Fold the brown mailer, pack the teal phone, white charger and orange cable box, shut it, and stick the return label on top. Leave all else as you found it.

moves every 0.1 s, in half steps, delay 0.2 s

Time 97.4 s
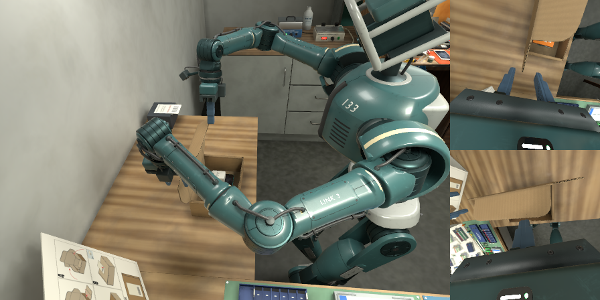C541 R489634440496597474506526596000e536593513 L466647388505596527599499486040e520616329

R505498554502446514500
R505498554502444514500
R498506553502444514500
R490512550502446514500
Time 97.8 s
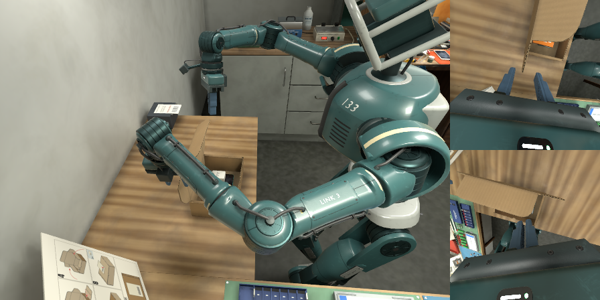C541 R490633453497596473460523589015e543596523 L466647389505596527599499486040e520616329

R482520544503446514500
R476526540502446514500
R471530536502446514500
R469532530502446516500e497510499
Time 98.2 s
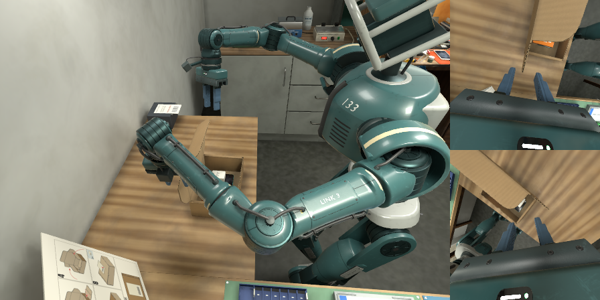C541 R488636463497596473430517569040e545599526 L466647389505596527599499486040e520616329

R472538522502444516500
R477540514502448514500
R486536503502460510500
R494524496501474508500
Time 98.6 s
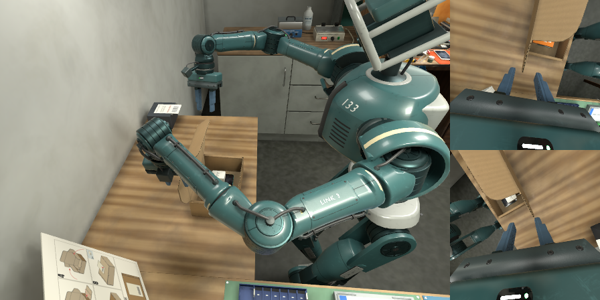C541 R482643469497596473407507535040e544603526 L466647388505596527599499486040e520616329

R498512496500486504500
hold
R500500500
hold
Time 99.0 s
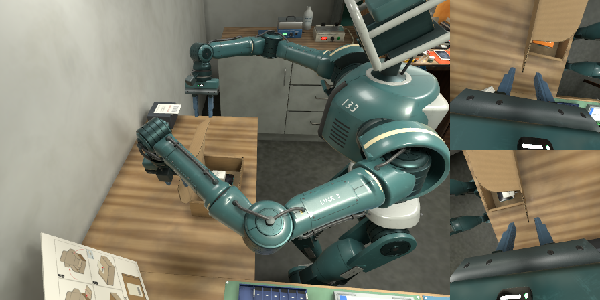C541 R480649469498596472401502514040e543606525 L466647389505596527599499486040e520616329

R499504498500500500482 L500504500500500500482
R498520494 L500520506e500502500
R496536491501498497500 L500536511499500498500
R495544487 L500544511498500496500
R493542488499500498500 L498542512500500496500
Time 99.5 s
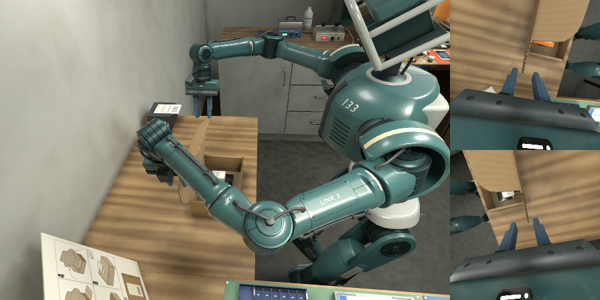C541 R479651469498596472401502514024e543607524 L466650389505596527599499486022e520617329

R495526493499500498500 L501526508
hold
L500500500
R500500500500500500478 L500500500500500500478
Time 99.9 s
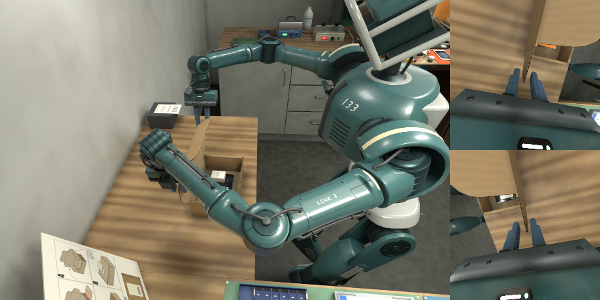C541 R478658467500596472401504513022e541610523 L466657391507596527599496486022e520620331

R500500500
L500500500
hold
hold
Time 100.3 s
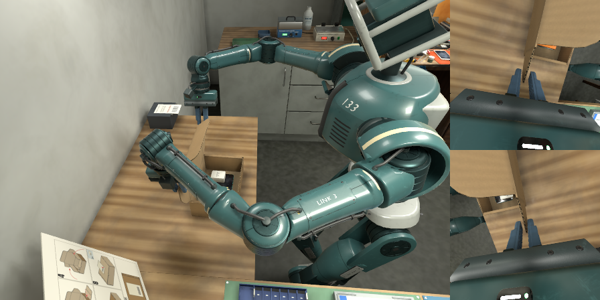C541 R478658467500596472401504513008e541610523 L466657391507596527599496486013e520620331

hold
hold
hold
R508500499500518500500 L508500499499482498500
R516498496502538499500 L515500500497460499500
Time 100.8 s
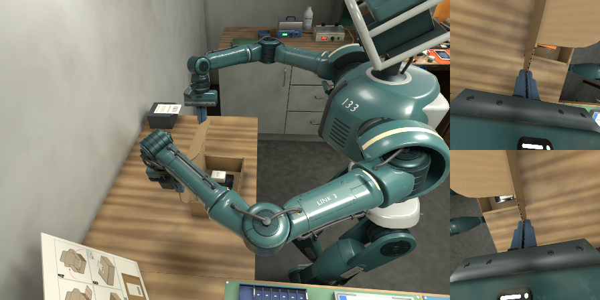C541 R478658467500596472401504513002e541610523 L466657391507596527599497486002e520620331

R524498490503560501500 L525500503496438500500
R529500486503578501500e525484524 L533500506496420500500
R534500477502590506500 L539500512497410503500
R533502471503594507500 L542502517498408505500e512502478
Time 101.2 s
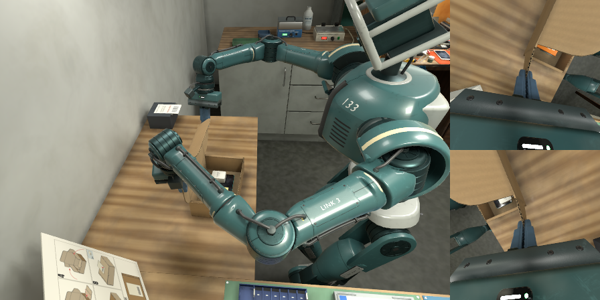C541 R482658465491596475411503545002e546608528 L470657392497596527598497521002e523622324

R526502468502592504500 L535502522497408503500e500498500
R518502465500592500500 L529500527498408501500e488496522
R509502464500590500500 L519500531499410498500
R505502465500584500500 L516500533499416498500
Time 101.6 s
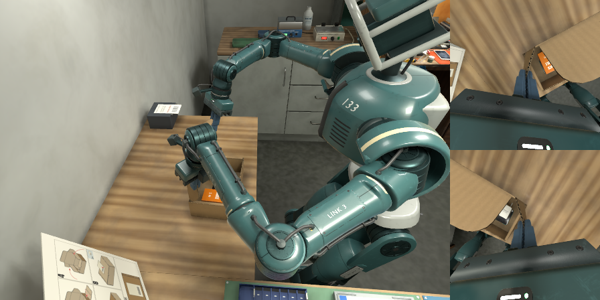C541 R488658460476596487452500588002e546606528 L477657395479596519569500572002e525622321

R503502471500566504500 L511502528501432502500
R506506478500550511500 L513504521501448508500
R515514485501530523500 L521512509505470522500
R527522491504514535500 L530520500506488534500
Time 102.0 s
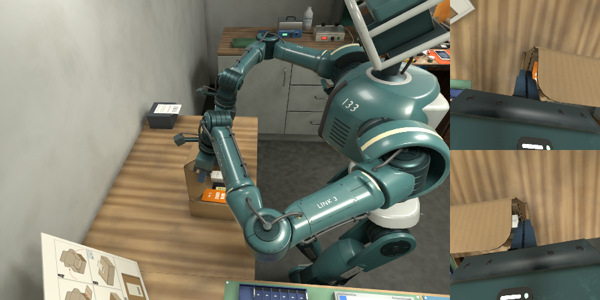C541 R490658453471596505515500599002e537605518 L481657402470595503510500599002e520623331

R536530494506504545500 L534528494508496544500
R538538497508500551500 L536536494508498551500
R536544498509500554500 L536542494507500553500e524538475
R533548497508500557500 L533546495506500556500
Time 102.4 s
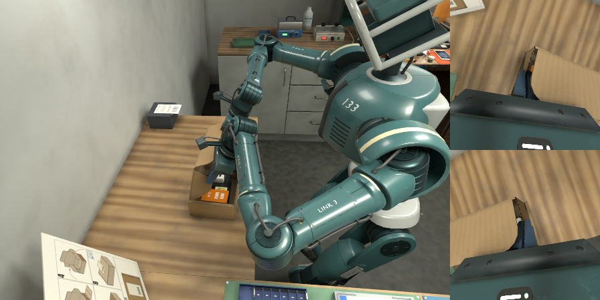C541 R495662451449585510525503597002e538607518 L487661402448585504502496600002e523627327

R527552497508500555500e481564458 L526548496508500555500
R523550497507500553500e479564450 L520546496509498553500
R516544498506500545500e486562456 L514540497507498543500
R511534500504500535500e499560470 L510530498505500533500
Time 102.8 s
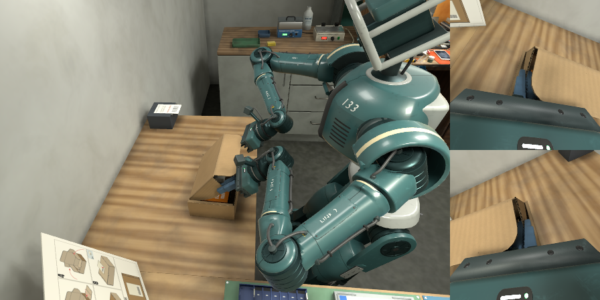C541 R502672450418556514522507597002e535618513 L494671401417556508504492600002e529638323

R506520500503502518500e503540486 L504516500503500518500
R503508501
R500502500500500500500
R501502502
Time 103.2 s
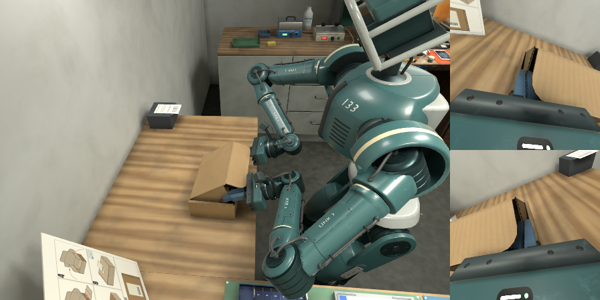C541 R505678449407533516520510598002e534630506 L496678401406533510507490599002e533645323

hold
hold
hold
R500502500 L500500500500500500516
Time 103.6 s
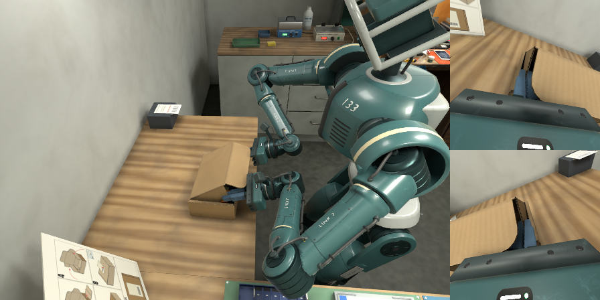C541 R505679449407533515520510598002e534630506 L496677401406533510507490599002e533645324

hold
hold
L500500500
L506498500
L519494499
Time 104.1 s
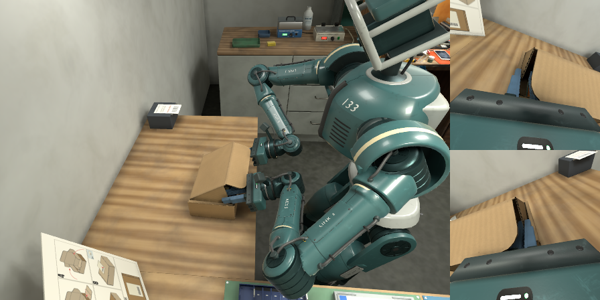C541 R505679449407532516520510598002e534630506 L496677401406533510507490599018e533645324

L530490499
L536488498
L528486480500502496500
L512486445504504490500e524462432
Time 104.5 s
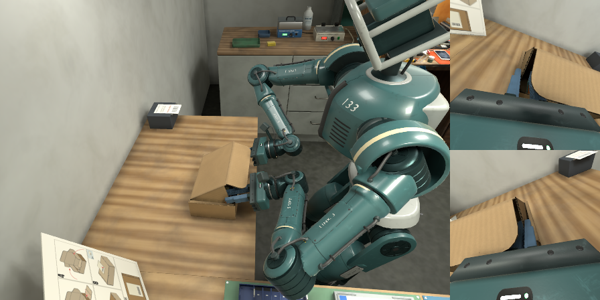C541 R505679449407532515519510598002e534630506 L500676400406533510507490599018e534647324

L493486421507510475532e544422387
L485488417510518457500e573388362
L476486436514522449500e580380380
L461484464516520450500
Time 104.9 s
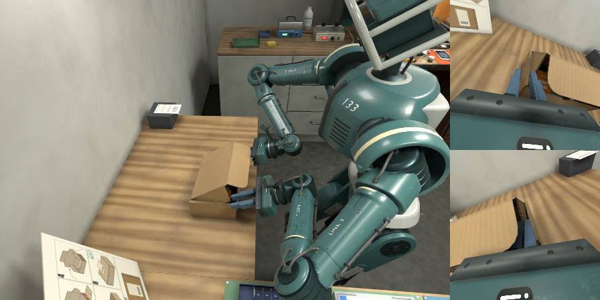C541 R505679449407532515519510598002e534630506 L502673388412545516511485598028e543632302

L447484487516518455500
L445486499513518458500
L446486505513518458500
L447486509512516461500
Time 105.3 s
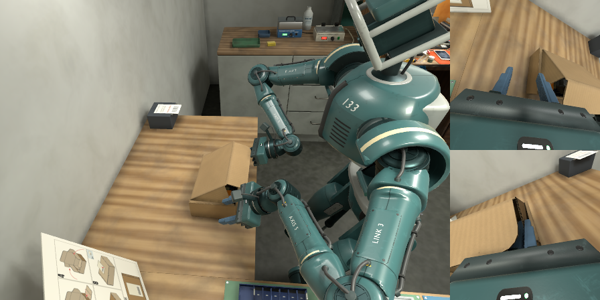C541 R505679449407532515519510598002e534630506 L493670381436569534517470594050e551615293

L450490521513518458500e458482528
L454494534513520453500e443510545
L467500552516522450500e434530560
L492510570518524445500e432538571
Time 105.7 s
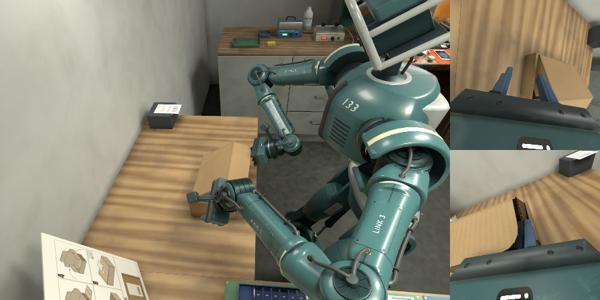C541 R505679449407532515519510598002e534630506 L483667383460579546518458589050e546611296

L508516581516522450500e436530576
L513518583512516465500
R498502501500502500516 L510524565506508482500
L506534534
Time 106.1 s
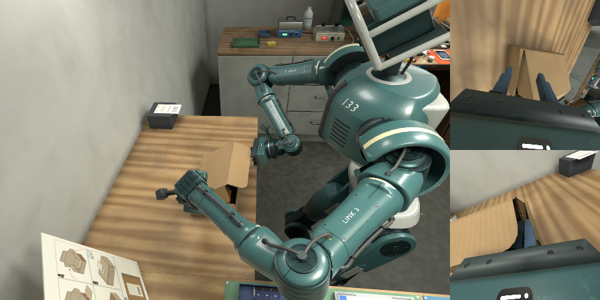C541 R505679449407532515519510598002e534630506 L479669399503580560512440579050e529619314

R504498500 L501540508
R518492497499500498500e509516507 L501538497500500500500
R528490495e517530510 L502532499
R534490493e524546512
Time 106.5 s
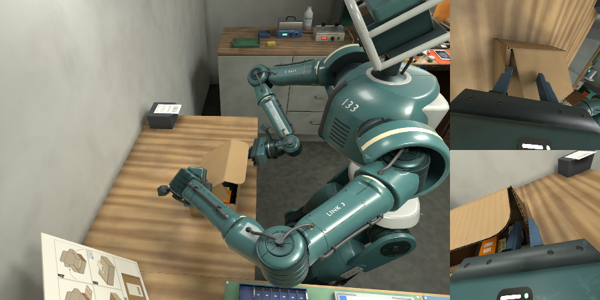C541 R506678449407532516520510598018e534632507 L480676406508578562511438578050e527623318

R528490506497498486500e541538542
R513488536490492459500e559484595
R503478550485486441482e569434621
R499468539484486440500e562418602
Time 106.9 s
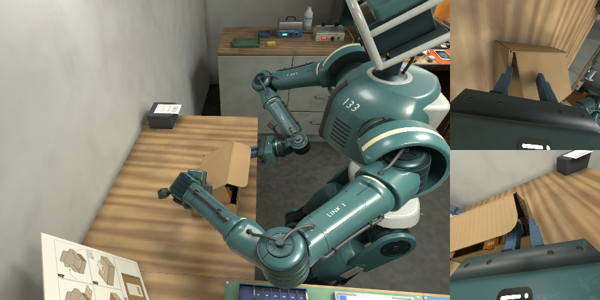C541 R512676449408537515520510597018e540638511 L480676406508578562511437577049e527623318

R498460527485486441500e555418575
R496456512483488444500e538422549
R496452502484488446500
R501452480486490456500
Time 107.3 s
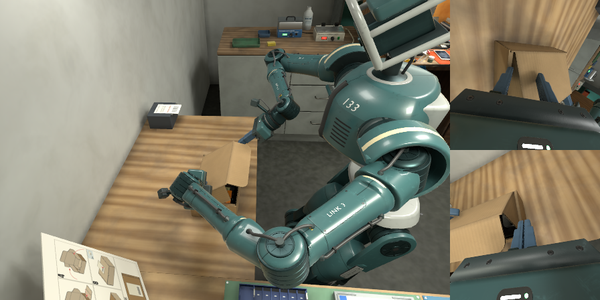C541 R512668458435576499514513598000e554619534 L480676406508578562511438577049e527623318

R511454448493496479500
R519468421500500500500
R514490408502502510500e414494412
R505508403503502512500e414502401
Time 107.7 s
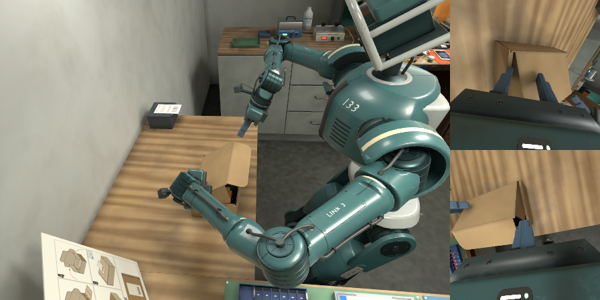C541 R513659453455589490513517598000e551612532 L480676406508578562511438578049e527623318

R503518402503502512500e422508389
R505520401501502513500
R500516400501502513500
R502518410502502510500
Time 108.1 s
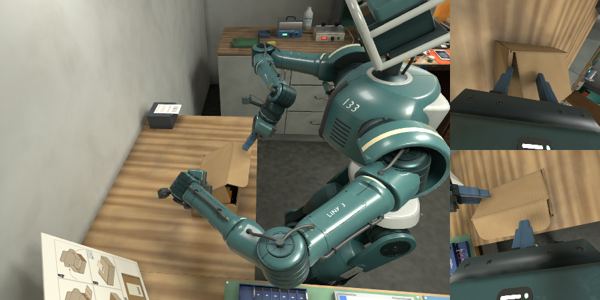C541 R516660430447584493513517598000e530613505 L480676406508578562511438578049e527623318

R501514435500502506500
R499508461500500504500
R499504483
R498502496
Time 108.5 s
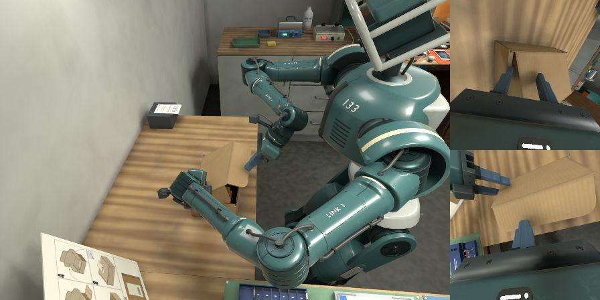C541 R516663413441581494513517598000e524617487 L480676406508578562511438578049e527623318

hold
hold
hold
hold
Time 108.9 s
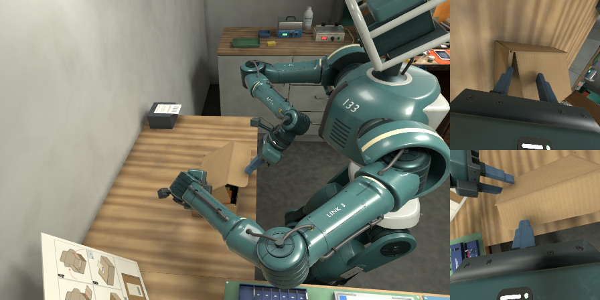C541 R517663412441580494513517598000e524617486 L480676406508578562511438578049e527623318

R496502502
hold
hold
R498502501
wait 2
R496506500
R494512500 L504522500496500500500
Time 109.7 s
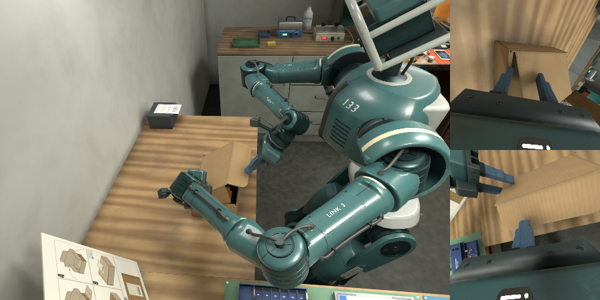C541 R516663412441580494513517598000e524617487 L480676406508578562511438578049e527623318

R489524500499502503500e501506502 L504522500494500500500
R489534500500502506500e500510496 L504522500491502499500
R484538502501502513500e502514488 L504524500491502499500
R477536503502502516500 L504524500491500499500
